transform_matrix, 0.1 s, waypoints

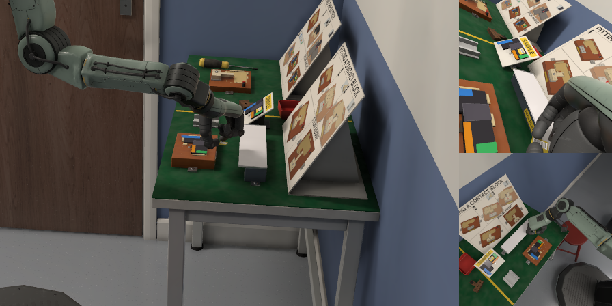R 564 -136 65, 14 7 -99, 87 47 16, 0, tips 22 41 129, 24 68 131, 8 53 86, -13 49 77. Base. Camera 30 -1814 861, 29 86 -42, 96 -29 5
matrix: -0.478 0.866 0.145 0.564 0.878 0.473 0.071 -0.136 -0.007 0.161 -0.987 0.065; gripper: 0.000; thumb: 0.022 0.041 0.129; index: 0.024 0.068 0.131; middle: 0.008 0.053 0.086; ring: -0.013 0.049 0.077
base: 0.000 0.000 0.000

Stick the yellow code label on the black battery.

matrix: -0.208 0.965 0.161 0.551 0.976 0.194 0.098 -0.112 0.063 0.177 -0.982 0.060; thumb: 0.022 0.040 0.128; index: 0.024 0.068 0.130
base: 0.001 0.000 0.000
